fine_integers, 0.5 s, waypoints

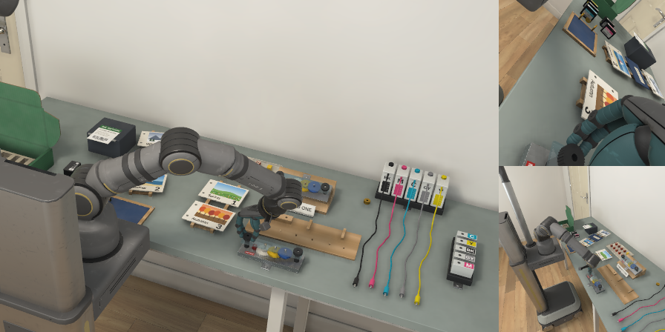R 295 -330 54, 0 -1 -100, 34 94 -1, 20, tips 12 22 105, 20 54 106, 6 54 106. Base. Camera -950 -703 1166, 79 24 -56, 34 -94 7
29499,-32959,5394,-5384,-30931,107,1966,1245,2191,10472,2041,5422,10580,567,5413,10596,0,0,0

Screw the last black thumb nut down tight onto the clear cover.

29568,-32974,5381,-18151,-25580,98,194,1505,4239,9816,1907,4523,10227,486,4586,10192,1,-13,-2
